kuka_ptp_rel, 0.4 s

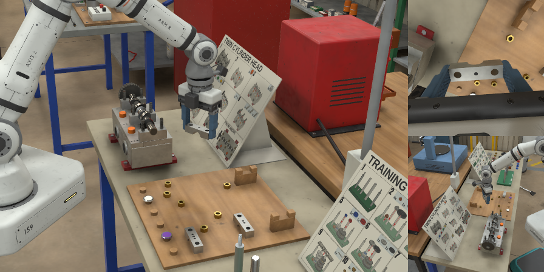R joints -50 25 104 0 51 -30, 392 395 153, 0 0 -100, 99 -17 0, 77. Torso joints 491. Base. Camera 1042 -884 871, -40 80 -46, 89 46 2

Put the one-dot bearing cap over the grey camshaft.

PTP_REL {A1 -10.15, A2 -3.23, A3 1.30, A4 -0.20, A5 1.70, A6 -6.55}
GRIP(67.2)
